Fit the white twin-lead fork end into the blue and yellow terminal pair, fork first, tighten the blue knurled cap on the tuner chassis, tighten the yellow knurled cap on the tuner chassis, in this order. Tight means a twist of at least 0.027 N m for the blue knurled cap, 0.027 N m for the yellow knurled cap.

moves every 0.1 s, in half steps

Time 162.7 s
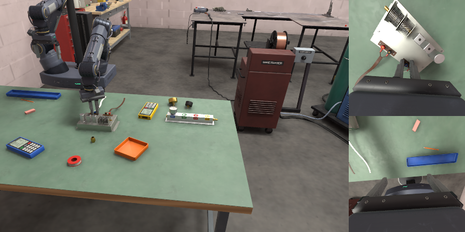C531 R329613583500600500401500510110e323549661 L402664522500600500414500449015e405572593

hold
L499496504500480500500
L502498504500440500500
L503498505500412500500
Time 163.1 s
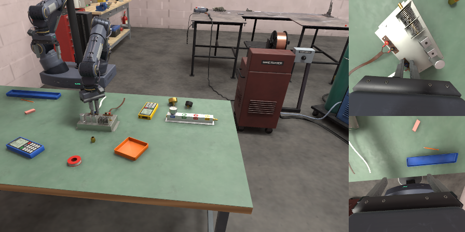C531 R329613583500600500401500510110e323549661 L403664522500600500432500426015e403571593

L502498507500402500500
L499498507500402500500
L499498507500400500500
L499498507500398500500
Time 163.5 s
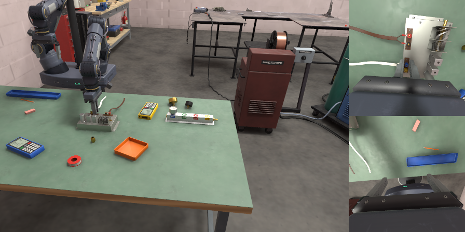C531 R329613583500600500401500510110e323549661 L403664523500600500500500400015e398570593

L497498507500400500500
L497498507500400500500
L497498507500402500500
L496498505500418500485
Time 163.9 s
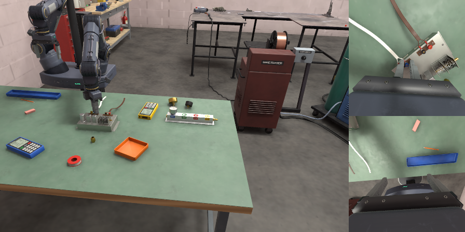C531 R329613583500600500401500510110e323549661 L403664524500600500561500421015e393568592

L498498503500458500500
hold
L498496503
hold
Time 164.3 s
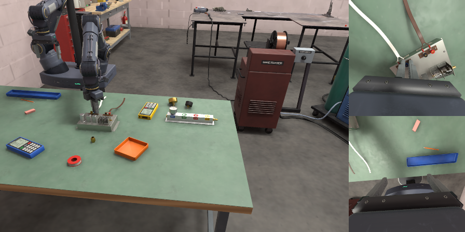C531 R329613583500600500401500510110e323549661 L403664524500600500575501434009e391568592

hold
L497496500498520499500
L498496499498558499500
L500496497500588500500
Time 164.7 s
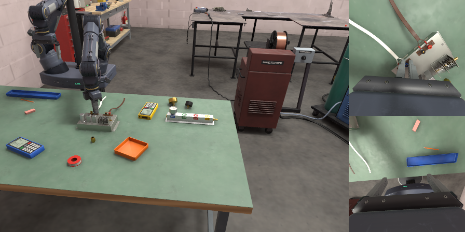C531 R329613583500600500401500510110e323549661 L403664524500600500554500416009e392568593

L500496497500600500500
L498496496500602500500
L498496496500600500500e531510499
L497496498499598502500
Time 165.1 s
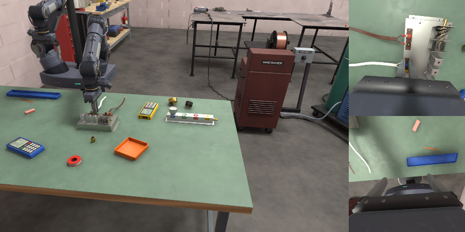C531 R329613583500600500401500510110e323549661 L403664523501600500481500402009e398570593

L495496496499598502500
L495496496500602500500
L494496498500602500500
L494496498500580500510
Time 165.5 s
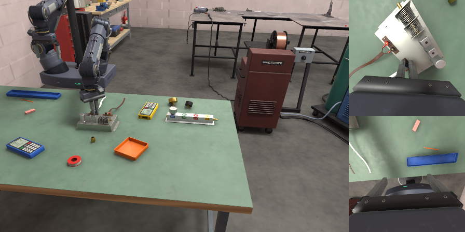C531 R329613583500600500401500510110e323549661 L403664522500600500424500435009e403571593

L496496499500540500506
hold
L497496500499500502500
hold
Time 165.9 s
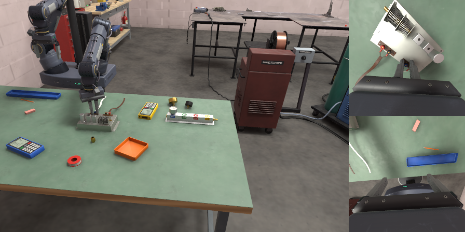C531 R329613583500600500401500510110e323549661 L402664522500600500414500450015e404572593

hold
L499498504500480500500
L501498506500442500500
L501498506500412500500
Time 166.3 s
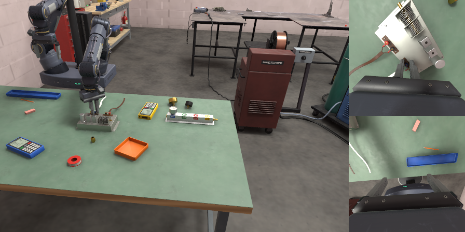C531 R329613583500600500401500510110e323549661 L403664522500600500432500427015e403571593

L501498506500400500500
L501498506500400500500
L499498507500398500500
L499498507500400500500
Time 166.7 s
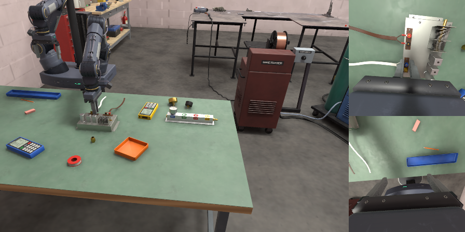C531 R329613583500600500401500510110e323549661 L403664523500600500490500400015e398569593

L498498509500398500500
L497498507500402500500e481498498
L495498506500400500500e480498499
L496498505500418500500
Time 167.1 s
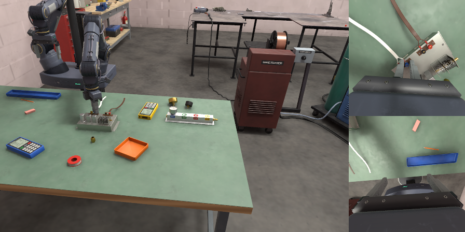C531 R329613583500600500401500510110e323549661 L403664524500600500568500426015e393568593

L498498503500458500500
hold
hold
L499496502500502497485
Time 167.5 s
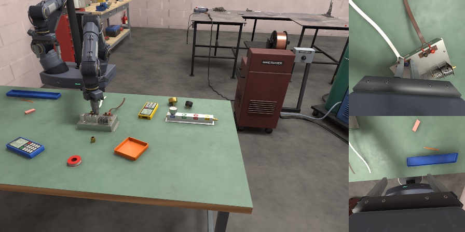C531 R329613583500600500401500510110e323549661 L403664524499600500575500434015e392568592

hold
L498498503500500500500
hold
hold
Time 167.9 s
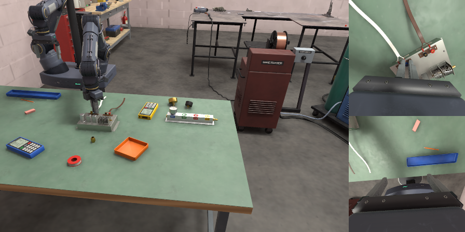C531 R329613583500600500401500510110e323549661 L403664524500600500575500434009e392568592

hold
L498498503500506500500
L499498502500538500500
L500498500500576500500
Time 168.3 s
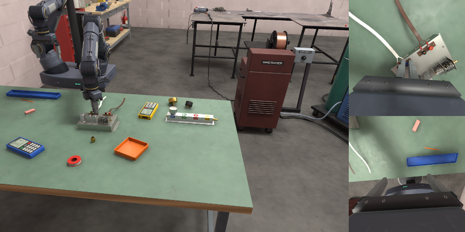C531 R329613583500600500401500510110e323549661 L403664524500600500566500425009e392568593

L501498498500594500500
L500498497500598500500
L500498497500600500500
L498498496500600500500
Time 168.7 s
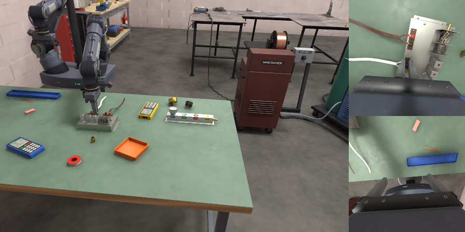C531 R329613583500600500401500510110e323549661 L403664523500600500500500400009e397569593

L498498496500602500500
L497498498500602500500
L495498496499600502500
L495498496499594502510
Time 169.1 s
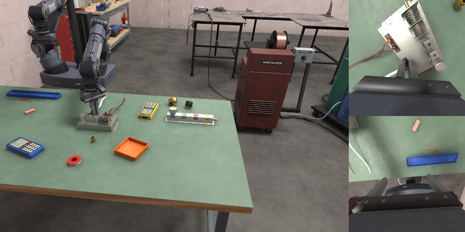C531 R329613583500600500401500510110e323549661 L403664522500600500426500433009e402571593

L497498498500564500506
hold
hold
hold
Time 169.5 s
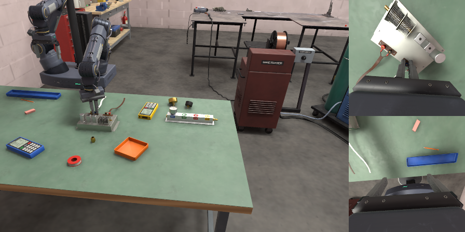C531 R329613583500600500401500510110e323549661 L402664522500600501414500450013e404572593

hold
L498498503497494500500
L499498504498462499500
L501496506500424500500e491498498
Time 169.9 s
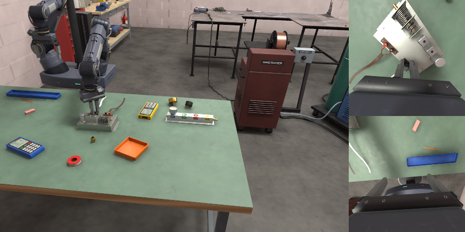C531 R329613583500600500401500510110e323549661 L403664522500600500425500434015e403571593

L501498506500406500500
L502498507500400500500
L499498507500398500500
L498498506500398500500
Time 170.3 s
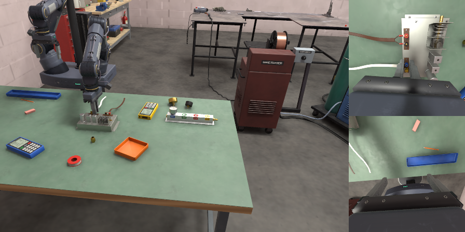C531 R329613583500600500401500510110e323549661 L403664523500600500491500400015e399570593

L497498507500400500500
L497498507500400500500
L497498507498402499500
L496498505498408499485
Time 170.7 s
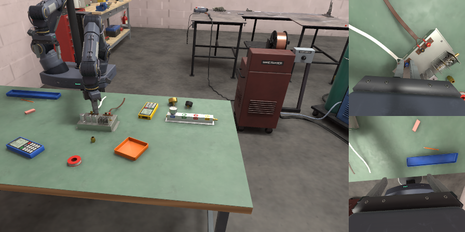C531 R329613583500600500401500510110e323549661 L403664524500600500561500421015e393568593

L496496505500438500500
hold
hold
L498498503500506500500
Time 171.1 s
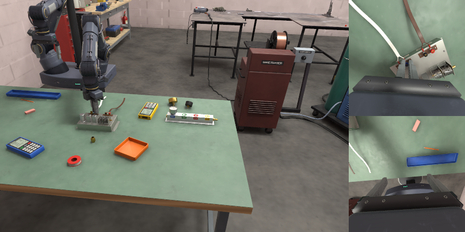C531 R329613583500600500401500510110e323549661 L403664524500600500575500434009e391568592

L499498502500538500500
L500498500500578500500
L501498498500598500500
L501498498500600500500
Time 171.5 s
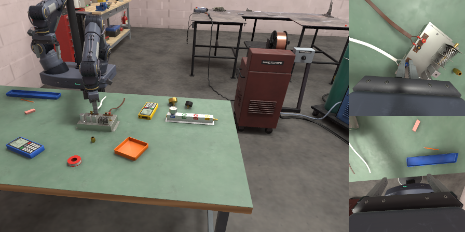C531 R329613583500600500401500510110e323549661 L403664523500600500527500404009e395569593

L500498497500600500500
L498498496500598500500
L498498496500592500500e528510500
L497498498500580500500
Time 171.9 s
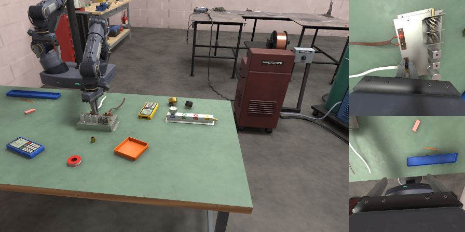C531 R329613583500600500401500510110e323549661 L403664523500600500458501409009e400570593

L497498498500568500500
L499498502500488500500
hold
L498498503
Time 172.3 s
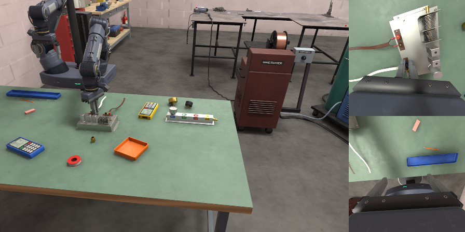C531 R329613583500600500401500510110e323549661 L403664523500600501456501410009e401571593

hold
hold
L497498500498530499500
L496498499497556500510
L497498500499542502508
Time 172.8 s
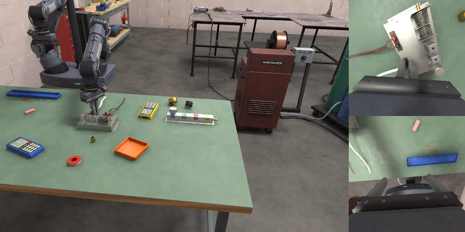C531 R329613583500600500401500510110e323549661 L403664522500600500439500420009e402571593

hold
hold
L499496502
L499490502
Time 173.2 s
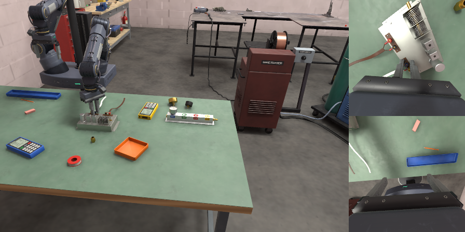C531 R329613583500600500401500510110e323549661 L403664522500600500434500425017e403571593

L499484502500496500500
L496482502500478500500
L493484502500456500500
L488490503500432500500
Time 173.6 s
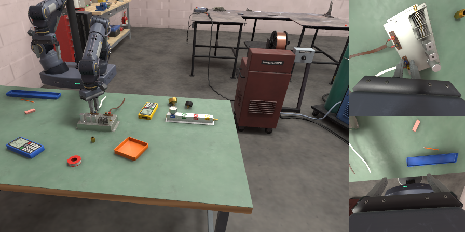C531 R329613583500600500401500510110e323549661 L402662522500600500443500418017e401569594

L485494503498414499500
L485498503500408500500
L485498503500408500500
L485498503500406500500
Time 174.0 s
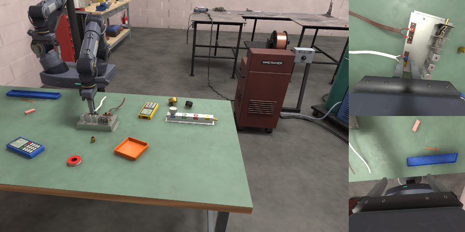C531 R329613583500600500401500510110e323549661 L399661522500600500512500401017e395568593

L483498505500408500500
L485500503500414500500
L488502503500428500500e481502495
L492508501500452500500e491506495
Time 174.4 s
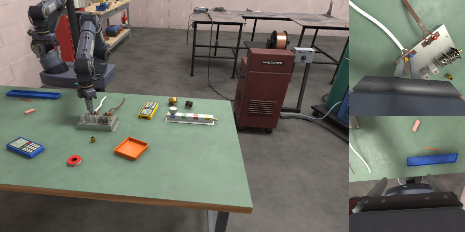C531 R329613583500600500401500510110e323549661 L396661522500600500568500427017e389567593

L496512502500478500500
L498512503
L498508503
hold
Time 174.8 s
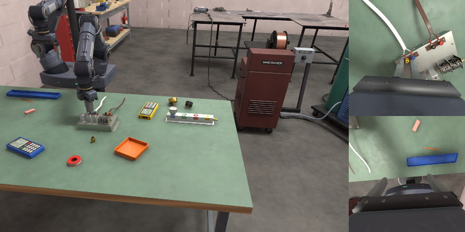C531 R329613583500600500401500510110e323549661 L396664523500600500575500434017e389569592

hold
L499498502
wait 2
L499498502498500499483
hold
L498496503500500500500
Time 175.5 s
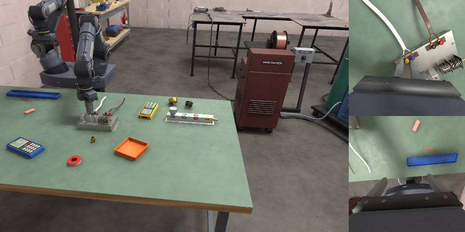C531 R329613583500600500401500510110e323549661 L396664522500600500575500434017e389568592

hold
L498498503
hold
L498498503500522500500
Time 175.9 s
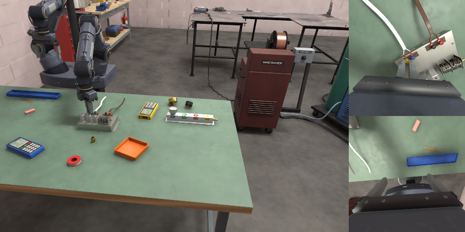C531 R329613583500600500401500510110e323549661 L396664522500600500574500433009e389568592

L496498505500562500500
L495498506500590500500
L497498507500598500500
L497498507500602500500
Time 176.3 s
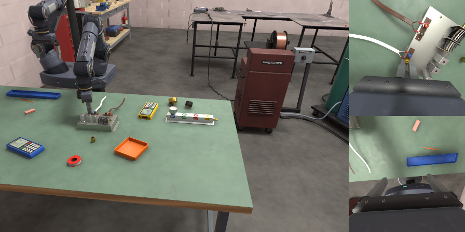C531 R329613583500600500401500510110e323549661 L395664523500600500516500401009e393568593

L499498507500602500500
L499498507500598500500
L499498507500598500500
L501498506500602500500
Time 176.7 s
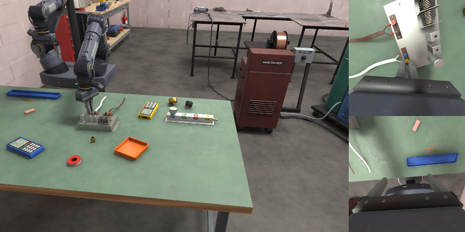C531 R329613583500600500401500510110e323549661 L396664524500600500445500417009e398568594

L501498506500600500500
L502498504500578500510
L499498502500538500506
hold
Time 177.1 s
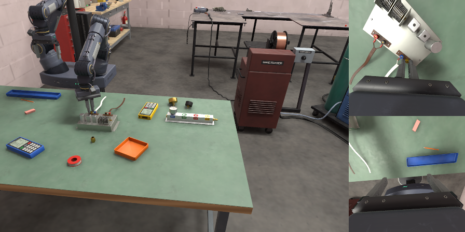C531 R329613583500600500401500510110e323549661 L396664525500600500414500449009e402569594

hold
hold
hold
L499498502500476500500
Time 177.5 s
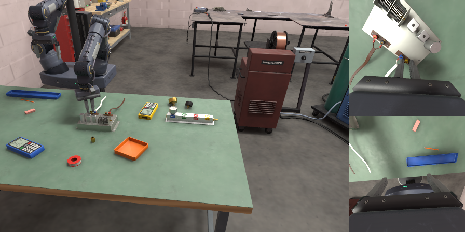C531 R329613583500600500401500510110e323549661 L396664525500600500415500447015e402569594

L497498500500436500500e491498498
L494498501500410500500
L496498499500402500500
L497498498500402500500
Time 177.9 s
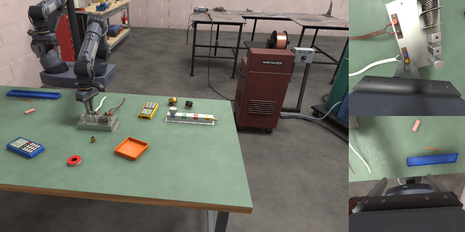C531 R329613583500600500401500510110e323549661 L395664524500600500465500406015e398568593

L498496496498400499500
L498496496498398499500
L498498496500398500500
L500498497500400500500
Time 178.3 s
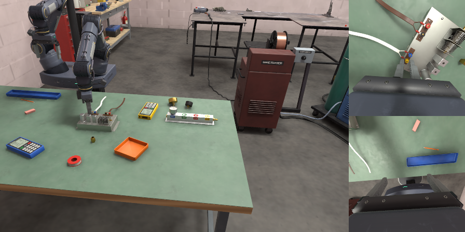C531 R329613583500600500401500510110e323549661 L395664523500600500539500408015e392568592

L501498498500400500500
L500498500500422500485
L499498502498462499500
hold
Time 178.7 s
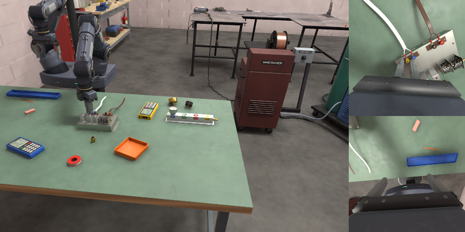C531 R329613583500600500401500510110e323549661 L396664522500600500575500434015e388568591

hold
hold
hold
L499498504502522501500
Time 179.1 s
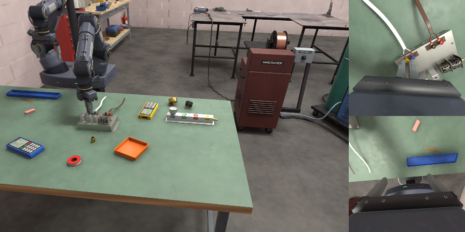C531 R329613583500600500401500510110e323549661 L396664522501600500574499433009e388568592

L498498506502562501500
L497498507500592500500e530502504
L497498507500598500500
L498498509500600500500
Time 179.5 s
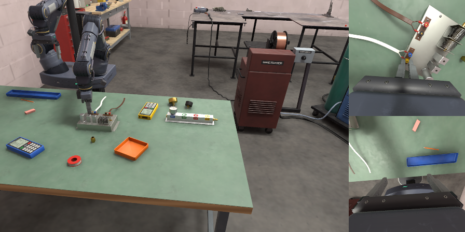C531 R329613583500600500401500510110e323549661 L395664523500600500526500403009e393568593

L499498507500600500500
L499498507500602500500
L501498506500598500500
L502498504500600500500
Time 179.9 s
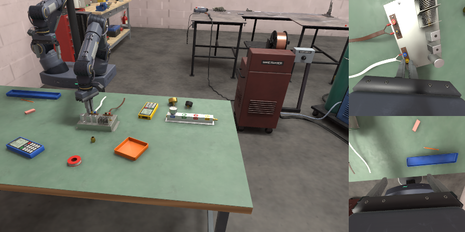C531 R329613583500600500401500510110e323549661 L395664524500600500453500412009e398568594

L502498504500600500500
L503498502498578499510
L502498501498538499506
L500498500500510500500
